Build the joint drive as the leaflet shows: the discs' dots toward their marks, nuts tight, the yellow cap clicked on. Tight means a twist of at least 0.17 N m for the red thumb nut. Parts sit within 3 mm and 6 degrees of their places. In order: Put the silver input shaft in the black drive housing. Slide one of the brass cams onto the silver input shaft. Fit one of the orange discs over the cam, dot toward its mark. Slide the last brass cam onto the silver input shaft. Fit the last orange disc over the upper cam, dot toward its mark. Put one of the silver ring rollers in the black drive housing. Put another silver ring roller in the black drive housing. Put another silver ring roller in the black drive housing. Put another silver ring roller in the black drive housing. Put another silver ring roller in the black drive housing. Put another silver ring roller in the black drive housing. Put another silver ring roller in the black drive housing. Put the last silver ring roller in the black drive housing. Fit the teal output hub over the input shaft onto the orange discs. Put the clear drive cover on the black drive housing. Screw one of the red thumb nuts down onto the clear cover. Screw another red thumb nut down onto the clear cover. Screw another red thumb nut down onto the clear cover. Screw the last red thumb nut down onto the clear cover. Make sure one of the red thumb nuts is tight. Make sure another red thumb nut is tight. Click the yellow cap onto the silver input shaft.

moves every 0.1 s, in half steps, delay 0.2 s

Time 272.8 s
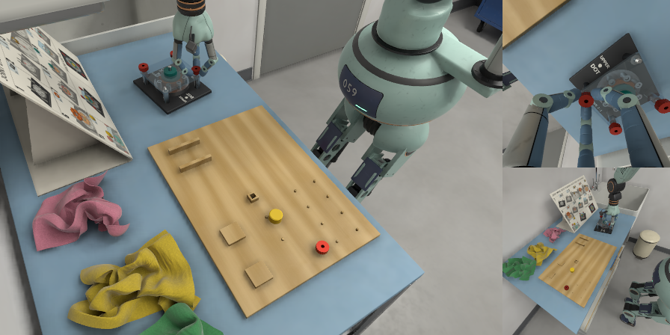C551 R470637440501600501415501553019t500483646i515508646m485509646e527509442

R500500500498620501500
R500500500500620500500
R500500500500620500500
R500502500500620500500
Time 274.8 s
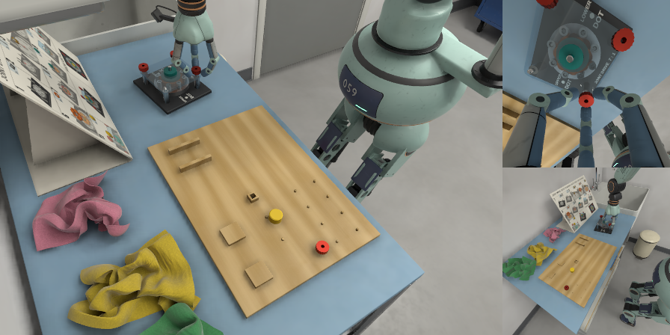C551 R470637440500600500570500572027t500478646i518510646m482510646e527508443

R500500500500382500500
R500500500500380500500
R500500500500380500500
R500500500500380500500
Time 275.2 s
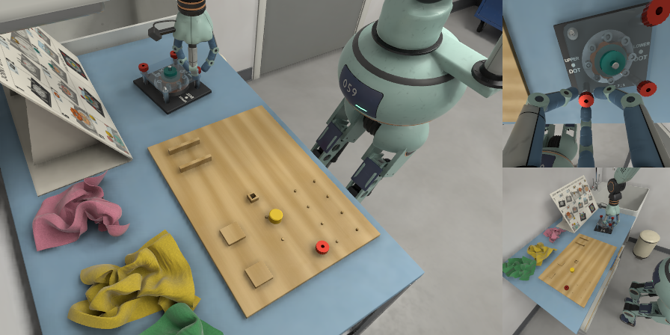C551 R470637440500600500487500599028t500478646i519511647m481511647e527508443

R500500500500380500500
R500500500500382500500
R500500500500380500500
R500500500500378500500
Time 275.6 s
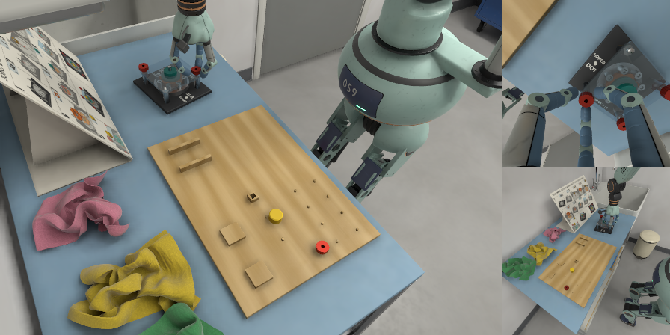C551 R470637440500600500414500551028t500478646i519511647m481511647e527508442

R500500500500380500500
R500500500500380500500
R500500500500382500500
R500500500500382500500
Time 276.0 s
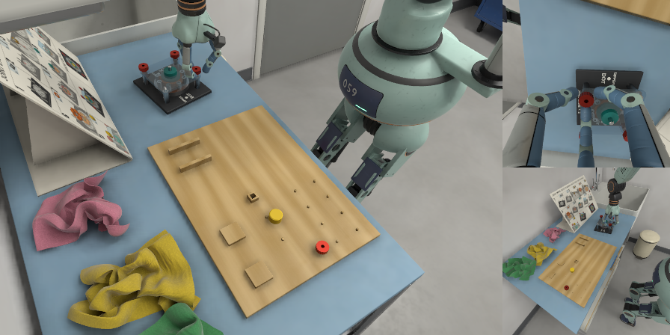C551 R470637440500600500406500465028t500478646i519511647m481511647e527508443

R500500500500380500500
R500500500500380500500
R500500500500380500500
R500500500500380500500
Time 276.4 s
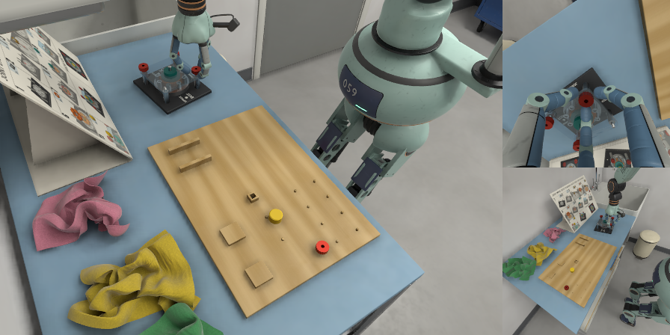C551 R470637440500600500469500405028t500478646i519511647m481511647e527508443

R500500500501382502500
R500500500501382502500
R500500500500384500500
R500500500500402500500
